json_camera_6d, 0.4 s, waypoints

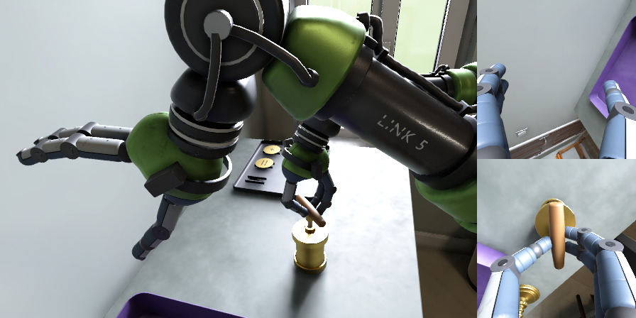R 144 100 650, 18 83 52, 91 -34 23, 12, tips 0 -13 143, 12 16 146, -12 16 147. L -147 45 333, -82 40 41, 55 75 36, 126, tips 0 75 145, 12 -74 147, -12 -74 147. Base. Camera 598, -12 -85 -51
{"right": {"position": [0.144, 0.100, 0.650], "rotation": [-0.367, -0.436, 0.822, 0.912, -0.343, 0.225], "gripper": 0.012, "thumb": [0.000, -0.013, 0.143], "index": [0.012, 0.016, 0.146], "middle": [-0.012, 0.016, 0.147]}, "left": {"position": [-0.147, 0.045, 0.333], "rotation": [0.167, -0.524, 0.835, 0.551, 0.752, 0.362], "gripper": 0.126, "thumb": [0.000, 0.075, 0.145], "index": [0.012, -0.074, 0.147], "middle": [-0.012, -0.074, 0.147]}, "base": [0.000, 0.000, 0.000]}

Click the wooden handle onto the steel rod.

{"right": {"position": [0.144, 0.101, 0.653], "rotation": [-0.366, -0.436, 0.822, 0.912, -0.342, 0.225], "gripper": 0.000, "thumb": [0.000, 0.015, 0.127], "index": [0.012, -0.010, 0.134], "middle": [-0.012, -0.010, 0.134]}, "left": {"position": [-0.147, 0.045, 0.333], "rotation": [0.167, -0.524, 0.835, 0.551, 0.752, 0.362], "gripper": 0.126, "thumb": [0.000, 0.075, 0.145], "index": [0.012, -0.074, 0.147], "middle": [-0.012, -0.074, 0.147]}, "base": [0.000, -0.001, 0.000]}
